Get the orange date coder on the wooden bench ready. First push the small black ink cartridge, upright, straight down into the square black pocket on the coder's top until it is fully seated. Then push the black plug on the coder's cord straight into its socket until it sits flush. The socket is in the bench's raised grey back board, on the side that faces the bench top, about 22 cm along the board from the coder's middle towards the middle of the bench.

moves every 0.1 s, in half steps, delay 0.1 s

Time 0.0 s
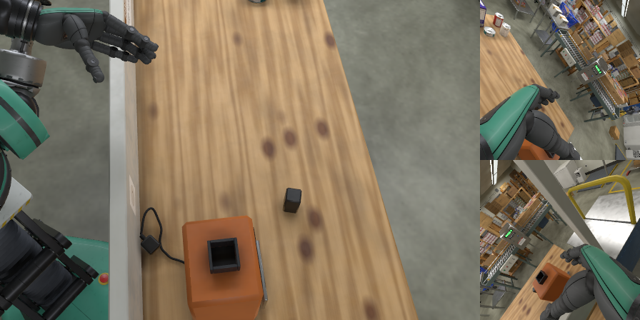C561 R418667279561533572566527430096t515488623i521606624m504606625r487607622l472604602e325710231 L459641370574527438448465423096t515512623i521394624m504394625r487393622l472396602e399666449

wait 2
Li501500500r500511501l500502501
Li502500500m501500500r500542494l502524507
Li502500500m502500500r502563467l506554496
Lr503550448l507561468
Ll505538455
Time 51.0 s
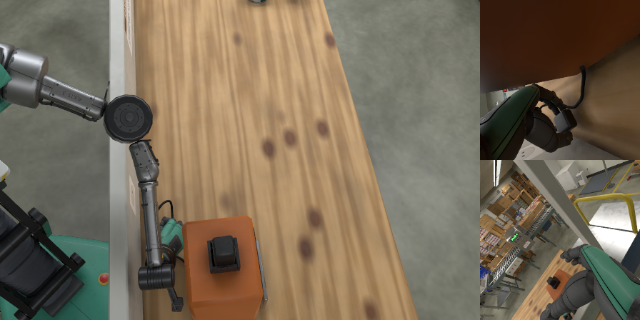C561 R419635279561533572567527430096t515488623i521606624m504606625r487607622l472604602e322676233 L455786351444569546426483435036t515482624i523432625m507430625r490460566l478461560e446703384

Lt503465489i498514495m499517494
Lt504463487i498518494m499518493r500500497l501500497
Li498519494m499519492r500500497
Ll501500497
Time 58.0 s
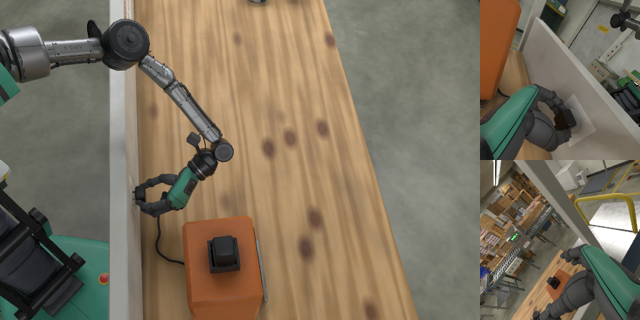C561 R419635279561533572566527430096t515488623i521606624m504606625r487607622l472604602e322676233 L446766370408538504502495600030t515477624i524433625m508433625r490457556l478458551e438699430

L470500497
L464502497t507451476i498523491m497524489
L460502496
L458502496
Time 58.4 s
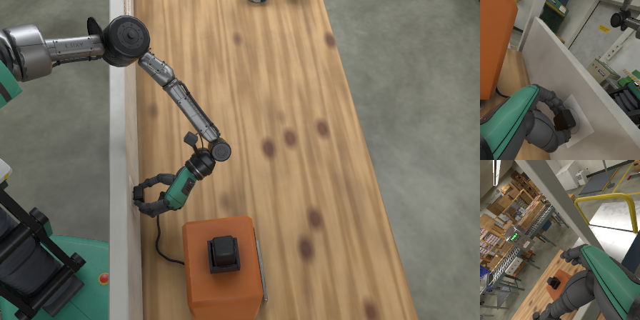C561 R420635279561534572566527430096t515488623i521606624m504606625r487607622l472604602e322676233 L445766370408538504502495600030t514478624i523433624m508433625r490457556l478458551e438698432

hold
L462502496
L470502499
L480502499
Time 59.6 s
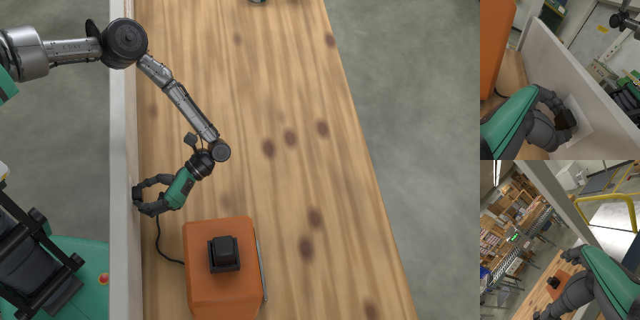C561 R419635279561533572566527430096t515488623i521606624m504606625r487607622l472604602e322676233 L445766370408538504503495600030t515478624i524433625m507433625r490457556l478458551e438699431

L504500502t500501500i499500500m499500500
L506500502t499501500i500499500m500499500
L508500502t500502500i500499500m500499500
L510500502t500502499i500499499m500499499
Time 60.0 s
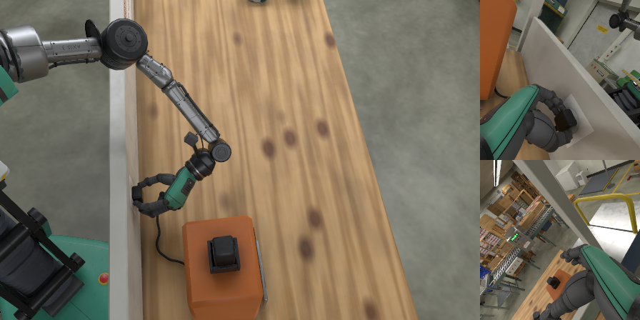C561 R418635279561533572567527430096t515488623i521606624m504606625r487607622l472604602e322676233 L445766370408538504503495600034t516480624i523431625m506431626r490457556l478458551e438699430

L518500503t500506499i500495499m500496499r500501501l500501501
L528496503500500498500t500508500i500487500m500489499r500502504
L540484506502500494500t499511501i500482501m500484500r500501504l501502505
L546470508502500488500t499511501i500484501m500484501r500501507l501501504
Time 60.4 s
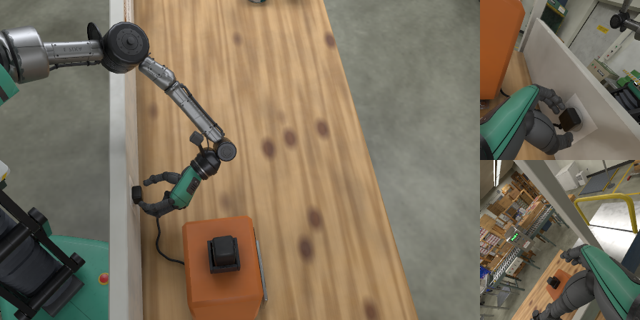C561 R419635279561533572567527430096t515488623i521606624m504606625r487607622l472604602e322676233 L448767370408538504503495600042t516484624i524427624m507428625r490458557l478459551e439700428

L544450508503500480500t500508500i500492500m500491500l501501506
L540434506503500474500t500504500i500499500r500501505
L534432505505500472500r500500502l500501503
L528438505505500474500r500500501
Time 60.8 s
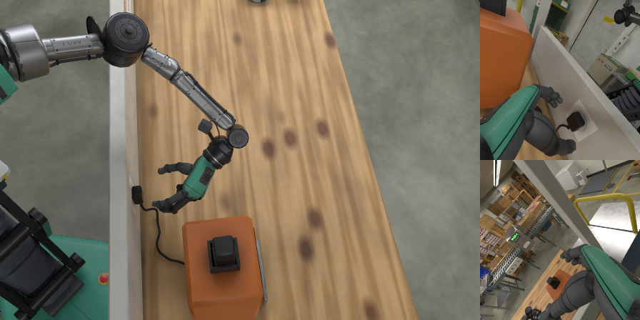C561 R419635279561533572567527430096t515488623i521606624m504606625r487607622l472604602e322676233 L459757372414550505502493600071t515496624i524410625m507411625r490460565l479461558e439694431

L522452503503500482500l500500501
L514468503500500488500
L508484502
L502494500500500498500
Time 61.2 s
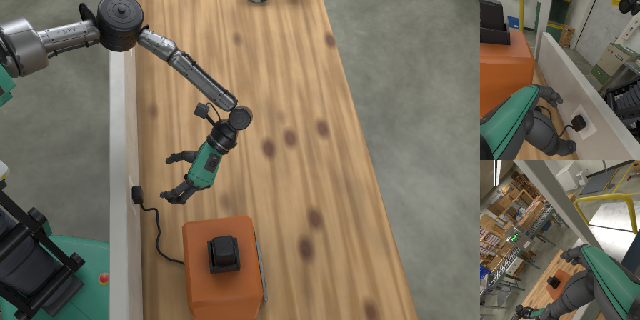C561 R418635279561533572567527430096t515488623i521606624m504606625r487607622l472604602e322676233 L464747373422563507500490600071t515497625i524411626m507411625r490460566l479461559e438688436

L500500500
hold
hold
hold
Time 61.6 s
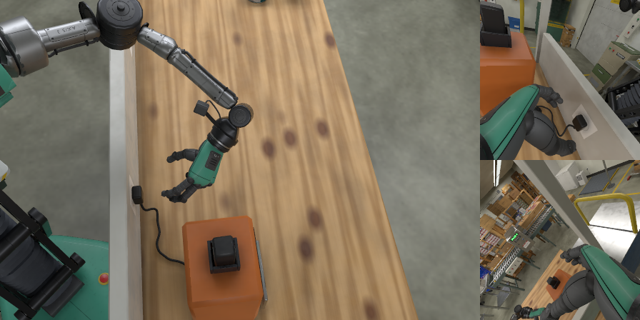C561 R419635279561533572567527430096t515488623i521606624m504606625r487607622l472604602e322676233 L465746373423563507500490600071t515497625i524411626m507411625r490460566l479461559e438687436

hold
hold
hold
hold
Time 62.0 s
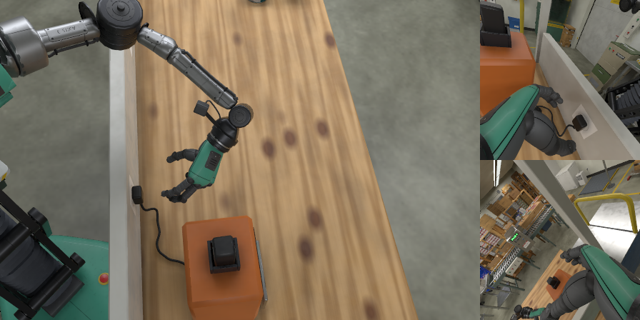C561 R419635279561533572567527430096t515488623i521606624m504606625r487607622l472604602e322676233 L465746373423563507500490600071t515497625i524411626m507411625r490460566l479461559e438687436

hold
hold
hold
hold
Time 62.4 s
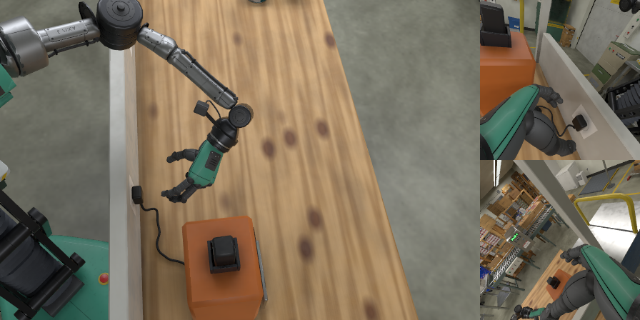C561 R419635279561533572567527430096t515488623i521606624m504606625r487607622l472604602e322676233 L465746373423563507500490600071t515497625i524411626m507411625r490460566l479461559e438687436

done
